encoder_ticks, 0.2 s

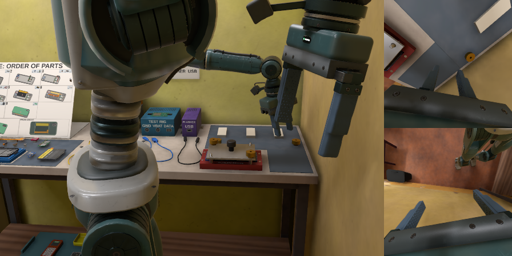R joints 12 133 -15 141 127 -68 28, 224 -331 337, -17 2 -98, -1 100 2, 110. L joints 38 51 -50 86 57 -71 -47, 510 346 78, 23 -3 -97, 93 29 21, 40. Torso joints 505. Base. Camera 1 -751 500, 18 93 -33, 98 -20 -3
2183,3559,1880,3649,3490,1277,2369,110,2481,2633,1478,3024,2693,1240,1509,40,505,0,0,2048

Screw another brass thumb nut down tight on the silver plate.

2183,3559,1881,3649,3490,1277,2369,110,2464,2591,1533,2944,2663,1271,1744,40,505,0,0,2048
